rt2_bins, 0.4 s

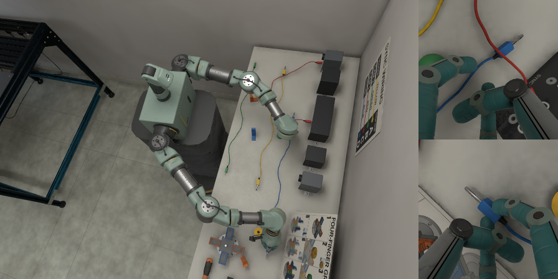R 578 -566 36, -4 -50 -87, 6 86 -50, 22, tips 0 28 102, 13 6 147, -13 6 147. L 606 59 63, 4 50 -86, 8 86 50, 34, tips 0 -28 103, 20 -12 147, -20 -12 146. Base. Camera 563 -563 1437, -24 32 -91, 96 19 -19

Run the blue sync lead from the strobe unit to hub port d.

0 127 109 132 128 128 128 243 128 128 128 128 128 128 128 128 128 128 128 128 128 128 128 195 128 128 128 128 128 128 128 128 128 128 128 128
